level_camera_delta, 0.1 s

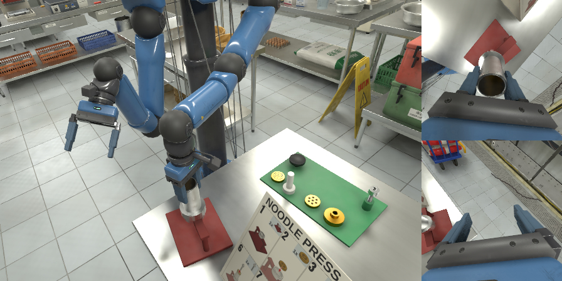R -356 444 535, -20 62 -76, -93 -35 -4, 94. L -110 582 495, 0 100 0, -55 0 -83, 52. Base. Camera 780, -6 63 77, 100 9 0

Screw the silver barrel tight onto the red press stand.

R500500500 L501500501501554500490 B500500500
